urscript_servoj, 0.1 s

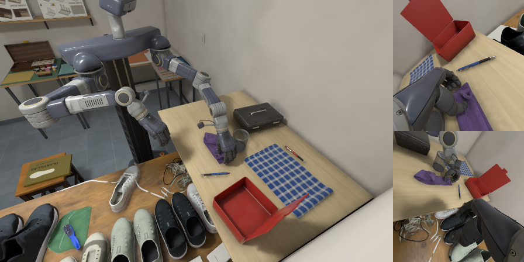R joints 54 95 -83 108 -104 64 -144, 500 -149 138, 0 1 -100, 92 39 0, 40, tips 15 20 124, 21 75 126, 4 74 125, -13 75 121, -28 77 109. L joints 8 76 -73 40 63 -53 9, 720 50 22, 0 0 -100, -93 37 0, 44, tips 15 -17 124, 21 -77 125, 4 -77 125, -12 -77 122, -28 -79 109. Torso joints 684. Base. Camera 1007 -451 722, -50 53 -68, 72 69 2
servoj([0.9382, 1.6535, -1.4503, 1.8877, -1.8199, 1.1134, -2.5085]) # right
rq_move(149) # right
set_thumb([0.015, 0.020, 0.124]) # right
set_index([0.021, 0.075, 0.126]) # right
set_middle([0.004, 0.074, 0.125]) # right
set_ring([-0.013, 0.075, 0.121]) # right
set_little([-0.028, 0.077, 0.109]) # right
servoj([0.1480, 1.3331, -1.2705, 0.6975, 1.0964, -0.9333, 0.1640]) # left
rq_move(137) # left
set_thumb([0.015, -0.017, 0.124]) # left
set_index([0.021, -0.077, 0.125]) # left
set_middle([0.004, -0.077, 0.125]) # left
set_ring([-0.012, -0.077, 0.122]) # left
set_little([-0.028, -0.079, 0.109]) # left
set_torso([0.684])
set_base([0.000, 0.000, 0.0000])

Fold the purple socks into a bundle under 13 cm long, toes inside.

servoj([0.9378, 1.6530, -1.4508, 1.8860, -1.8193, 1.1127, -2.5102]) # right
rq_move(148) # right
set_index([0.021, 0.075, 0.125]) # right
set_middle([0.004, 0.075, 0.125]) # right
set_ring([-0.013, 0.074, 0.121]) # right
servoj([0.1419, 1.3157, -1.2707, 0.6824, 1.0876, -0.9086, 0.1561]) # left
set_thumb([0.015, -0.017, 0.125]) # left
